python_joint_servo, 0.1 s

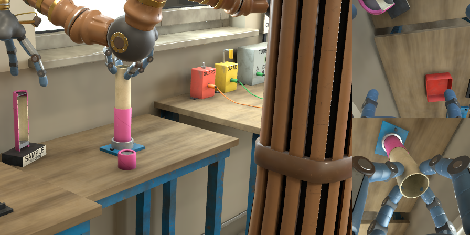R joints 43 38 -98 113 27 -91 84, 569 5 252, 27 12 -96, 92 -33 22, 42, tips 0 -29 179, 31 0 178, 1 33 178, -31 0 179. L joints 0 19 16 97 -6 -115 23, 644 367 261, 0 0 -100, -76 -65 0, 195, tips 0 110 179, 110 0 179, 0 -110 179, -110 0 179. Torso joints 597. Camera -713 1160 602, 65 -71 -28, -73 -68 3
right.servo_j([0.757, 0.657, -1.704, 1.975, 0.467, -1.584, 1.465])
right.gripper.move(0.042)
right.move_thumb(0.000, -0.029, 0.179)
right.move_index(0.031, 0.000, 0.178)
right.move_middle(0.001, 0.033, 0.178)
right.move_ring(-0.031, 0.000, 0.179)
left.servo_j([0.002, 0.336, 0.277, 1.692, -0.099, -2.011, 0.406])
left.gripper.move(0.195)
left.move_thumb(0.000, 0.110, 0.179)
left.move_index(0.110, 0.000, 0.179)
left.move_middle(0.000, -0.110, 0.179)
left.move_ring(-0.110, 0.000, 0.179)
torso.move(0.597)

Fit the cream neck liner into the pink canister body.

right.servo_j([0.774, 0.649, -1.744, 1.936, 0.448, -1.531, 1.464])
right.gripper.move(0.028)
right.move_thumb(0.000, -0.015, 0.172)
right.move_index(0.011, -0.001, 0.168)
right.move_middle(0.000, 0.013, 0.168)
right.move_ring(-0.008, 0.000, 0.167)
